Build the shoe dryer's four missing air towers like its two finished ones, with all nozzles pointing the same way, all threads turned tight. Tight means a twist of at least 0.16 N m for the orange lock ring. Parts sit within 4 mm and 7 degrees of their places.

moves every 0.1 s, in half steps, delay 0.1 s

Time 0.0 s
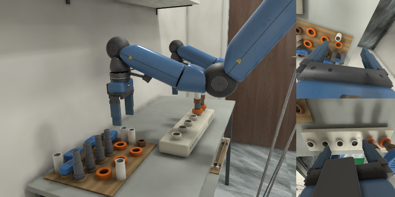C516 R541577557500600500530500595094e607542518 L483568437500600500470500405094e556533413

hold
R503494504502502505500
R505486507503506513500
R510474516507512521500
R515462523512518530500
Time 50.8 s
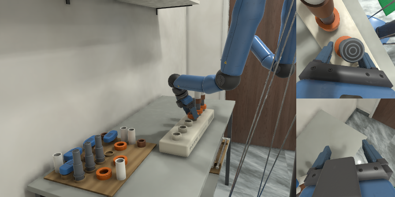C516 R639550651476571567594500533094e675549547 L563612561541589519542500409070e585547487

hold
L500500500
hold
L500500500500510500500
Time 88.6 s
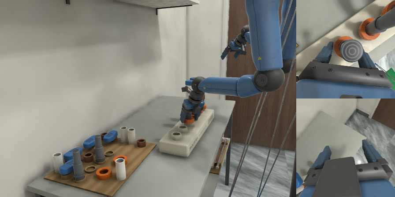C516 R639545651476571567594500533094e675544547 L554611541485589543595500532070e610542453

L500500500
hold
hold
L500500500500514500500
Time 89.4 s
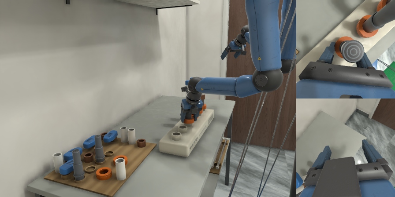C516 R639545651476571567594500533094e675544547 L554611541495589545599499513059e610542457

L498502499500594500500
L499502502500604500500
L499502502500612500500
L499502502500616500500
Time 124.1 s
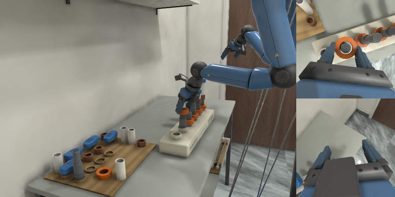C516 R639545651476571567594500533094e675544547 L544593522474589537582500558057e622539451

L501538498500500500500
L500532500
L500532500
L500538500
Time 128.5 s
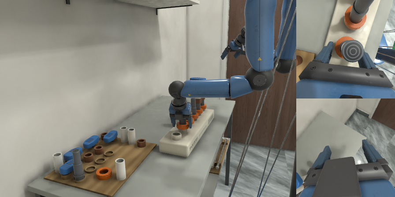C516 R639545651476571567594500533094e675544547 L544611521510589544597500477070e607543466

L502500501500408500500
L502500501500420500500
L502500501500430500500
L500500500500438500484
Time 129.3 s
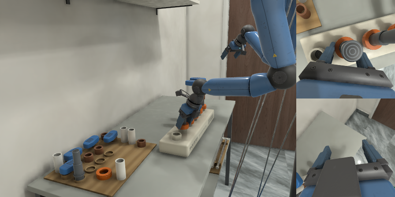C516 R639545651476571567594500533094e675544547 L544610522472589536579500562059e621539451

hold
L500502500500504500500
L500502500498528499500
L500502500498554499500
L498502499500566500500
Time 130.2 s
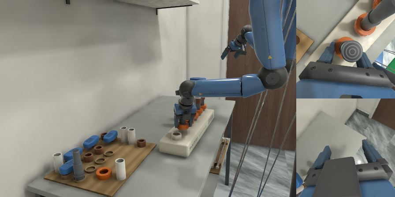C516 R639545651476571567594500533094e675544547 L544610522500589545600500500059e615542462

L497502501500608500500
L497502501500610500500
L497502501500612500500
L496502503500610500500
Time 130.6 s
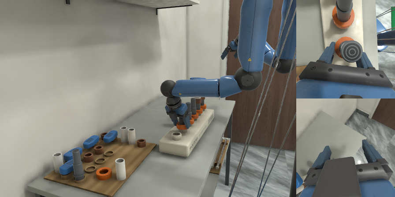C516 R639544651476571567594500533094e675544547 L544611522533589532569500428059e596544471

L496502503499610502500
L496502503499610502500
L498502504500610500500
L498502504500610500500
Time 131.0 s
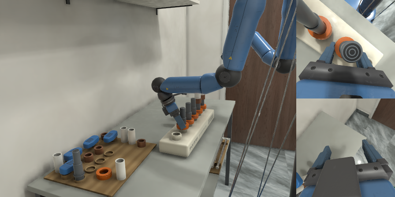C516 R639545651476571567594500533094e675544547 L544611522546589501503500400059e582542480

L498502504500590500511
L498502504502544501500
L498502504502512501500
hold
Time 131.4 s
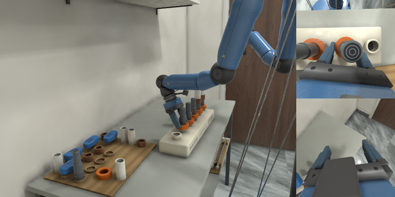C516 R639545651476571567594500533094e675544547 L544611522536589471437500422059e580541486

L498500499499478502500
L498498499499434502500
L499498497500402500500
L500500496502392501500
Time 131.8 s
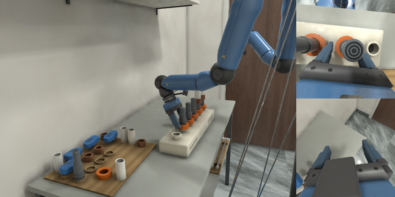C516 R639545651476571567594500533094e675544547 L543611523540589479455499411070e580541485

L502500496502390501500
L501500498500390500500
L503500499500390500500
L503500499500390500500
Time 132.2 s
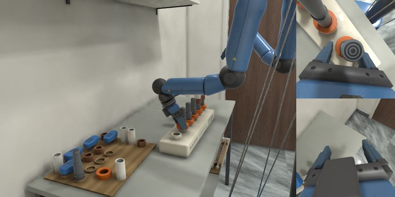C516 R639544651476571567594500533094e675544547 L543611522542589516536500407070e588543475

L503500499500390500500
L503500499500392500500
L503500499500394500500
L503500499500398500500
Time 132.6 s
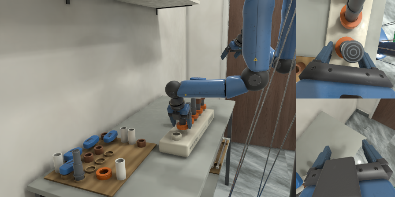C516 R639545651476571567594500533094e675544547 L544611522516589542593500464070e606543466

L503500499500406500500
L502500501500418500500
L500500500500428500500
L500500500502434501484
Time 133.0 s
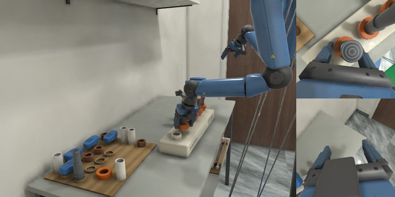C516 R639545651476571567594500533094e675544547 L544611522485589542594500533070e620540457

L500500500502456501500
L499498502
hold
hold
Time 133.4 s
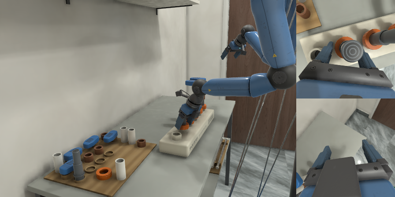C516 R639545651476571567594500533094e675544547 L544611522472589536579500562066e620539451

hold
hold
L500502500500522500500
L500502500498550499500
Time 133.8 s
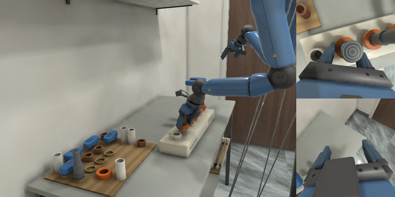C516 R639545651476571567594500533094e675544547 L544611522472589537580500560058e620539451

L501502498498564499500
L500502500500574500500
L498502499500584500500
L497502501500594500500
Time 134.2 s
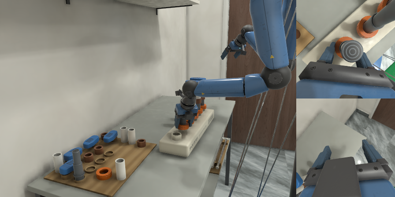C516 R639545651476571567594500533094e675544547 L544611521494589545599500513058e618541459

L497502501500602500500
L496502503500608500500
L498502504500610500500
L498502504500610500500
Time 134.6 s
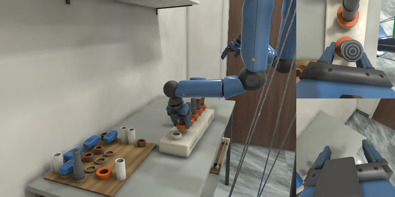C516 R639544651476571567594500533094e675544547 L544611521528589536579500439058e602544468

L498502504500610500500
L498502504499610502500
L498502504499610502500
L500502504500610500500
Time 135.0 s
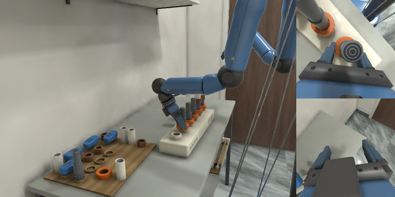C516 R639545651476571567594500533094e675544547 L543611522545589503507500400058e585543477

L500502504500610500500
L500502504500596500512
L498502504500554500500
hold
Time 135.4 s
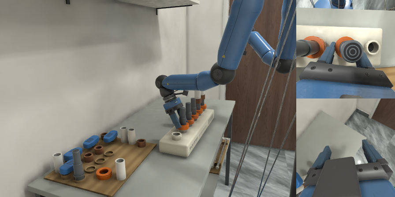C516 R639545651476571567594500533094e675544547 L544611522536589471438500422058e580541486

hold
L499500502
hold
hold
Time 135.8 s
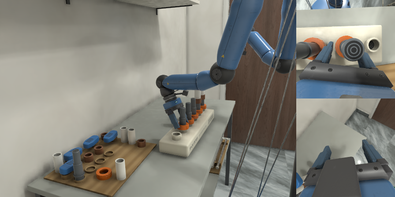C516 R639545651477571567594500533094e675544547 L543611523535589471436500423070e580540487

hold
hold
L501500498500454500500
L499500497500408500500
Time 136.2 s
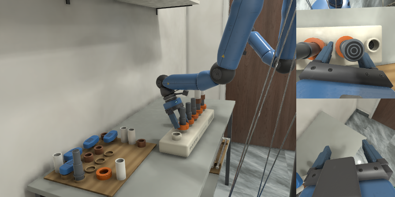C516 R639545651476571567594500533094e675544547 L543611523535589471436500423070e580540487

L497500496500392500500
L500500496500390500500
L502500496500390500500
L504500497500390500500
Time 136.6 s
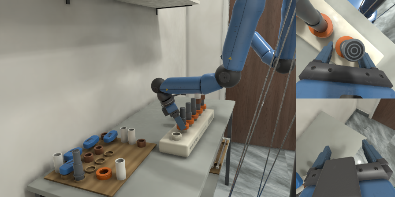C516 R638545651476571567594500533094e675544547 L543611522545589508518500402070e583542479

L503498499499390502500
L503498499499390502500
L503500499500390500500
L503502499500392500500
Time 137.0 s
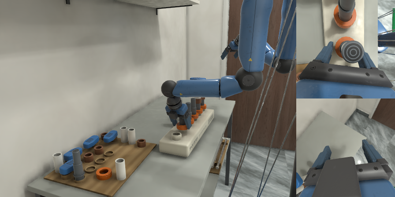C516 R639545651476571567594500533094e675544547 L544611522524589538585500447070e599544469

L503500499500398500500
L503500499502402501500
L502500501502412501500
L502500501500426500500
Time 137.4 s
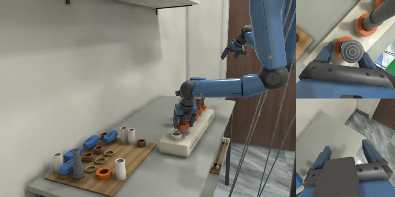C516 R639545651477571567594500533094e675544547 L544611521494589545599500513070e617541460

L500500500500432500500
L499500502500446500485
L499498502502472501500
hold
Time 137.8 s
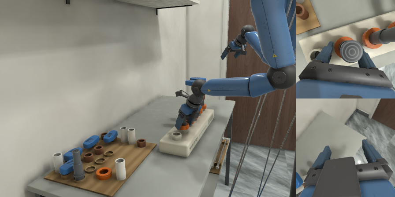C516 R639545651476571567594500533094e675544547 L544611522472589536579500561070e620539452

hold
hold
hold
L503502499498512499500
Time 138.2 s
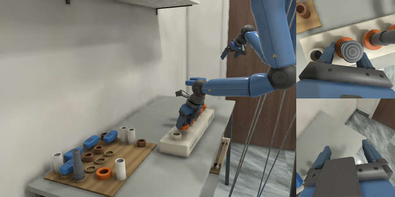C516 R639545651476571567594500533094e675544547 L544611522471589536578500562059e620539451

L501502498498540499500
L501502498498560499500
L501502498498568499500
L500502500500580500500
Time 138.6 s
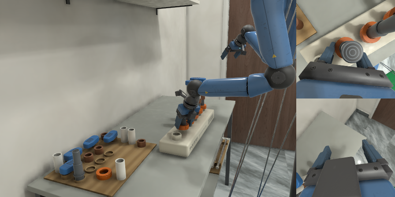C516 R639545651477571567594500533094e675544547 L544611522484589543594500534059e620540455

L498502499500592500500
L498502499500602500500
L497502501500606500500
L497502501500610500500
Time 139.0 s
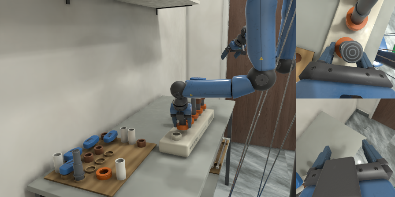C516 R639545651476571567594500533094e675544547 L544611522516589543593500464059e609543465

L497502501499610502500
L497502501499610502500
L496502503500610500500
L496502503500610500500
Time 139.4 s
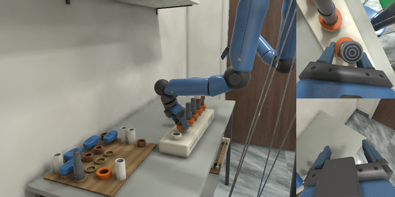C516 R639545651476571567594500533094e675544547 L544611522543589516535500406059e590543474

L496502503499610502500
L498502504501608503500
L497502505502606501511
L497502505500572500500
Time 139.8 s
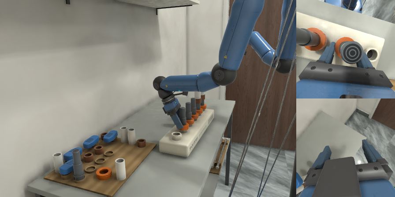C516 R639545651476571567594500533094e675544547 L544611522543589484464500407059e580541484

L497500505502530501500
L497500505502506501500
hold
hold
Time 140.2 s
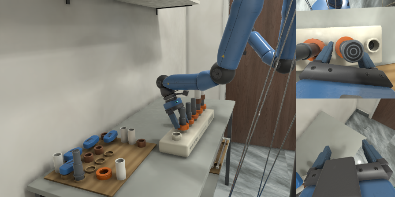C516 R639545651476571567594500533094e675544547 L544611523535589470436500423070e580540487

L500500500502496501500
L501500498502462501500
L500500496500418500500
L500500496500396500500
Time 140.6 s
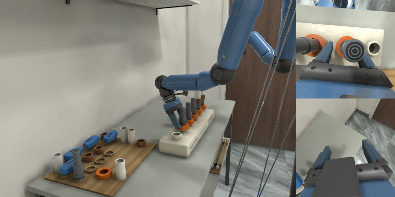C516 R639545651476571567594500533094e675544547 L544611523540589479453500412070e580541486

L499500497500390500500
L501500498500390500500
L501500498500390500500
L503500499500390500500
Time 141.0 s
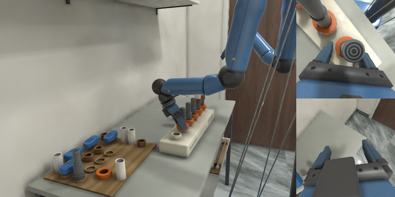C516 R638544651476571567594500533094e675544547 L543611522543589516534500406070e585543477

L504498497500392500500
L504500497500392500500
L503500499500390500500
L502500501500394500500
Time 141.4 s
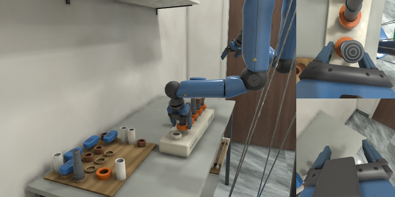C516 R639545651476571567594500533094e675544547 L544611522517589542592500462070e603544467

L502500501500402500500
L503500499500412500500
L502500501500422500500
L502500501500430500500
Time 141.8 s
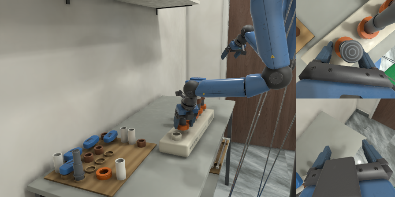C516 R639545651476571567594500533094e675544547 L544611522486589543595500532070e619541458

L500500500502442501484
L500500500502468501500
L499500502500490500500
L500500500
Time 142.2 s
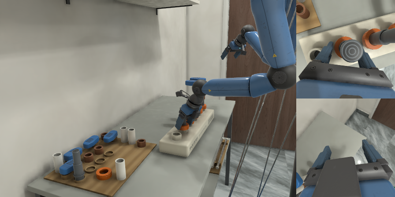C516 R639545651476571567594500533094e675544547 L544611522472589536579500561066e620539451

hold
hold
L502500501501508498500
L502500501501534498500
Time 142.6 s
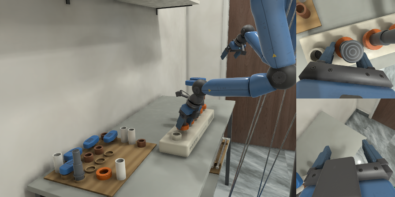C516 R639545651477571567594500533094e675544547 L544611522471589536579501562059e620539451

L500500500500556500500
L500500500498566499500
L500500500498578499500
L500502500500590500500
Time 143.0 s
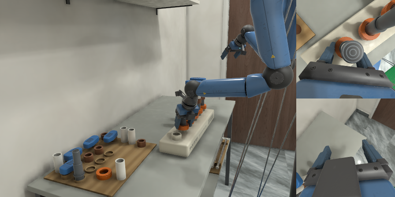C516 R639545651477571567594500533094e675544547 L544611522486589543595500530059e619540457

L499502502500598500500
L499502502500604500500
L499502502500610500500
L498502504500610500500
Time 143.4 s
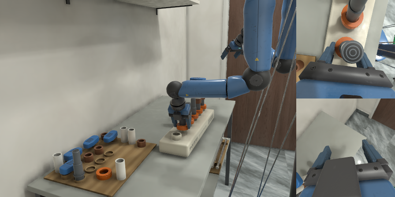C516 R639544651476571567594500533094e675544547 L544611522519589541591500459059e605544467

L498502504500610500500
L498502504500610500500
L498500504500610500500
L498500504500610500500
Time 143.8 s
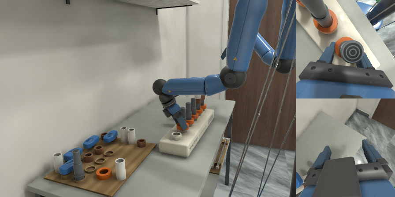C516 R639544651476571567594500533094e675544547 L544611522544589513529500404059e586543476

L500500504499610502500
L500500504501608503511
L500500504500580500500
L498500504500536500500
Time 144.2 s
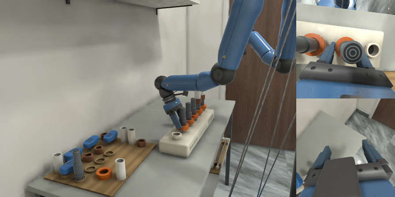C516 R639545651477571567594500533094e675544547 L544612522537589474443500418059e580541485

L498500504
hold
hold
hold
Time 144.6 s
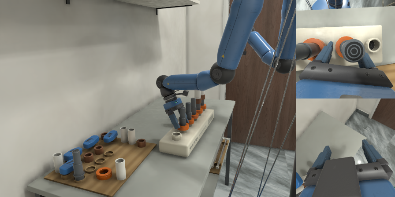C516 R639545651477571567594500533094e675544547 L544611523535589471436500423070e580540487

hold
hold
L500500500500492500500
L500500500500454500500
L499500497500412500500
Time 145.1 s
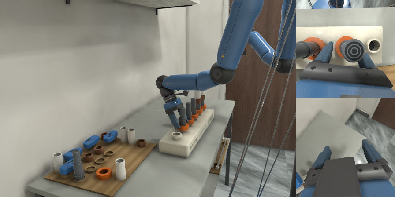C516 R639545651476571567594500533094e675544547 L544612523537589473442500419070e580540487

L500500496500394500500
L500500496500390500500
L501500498499390502500
L503498499499390502500
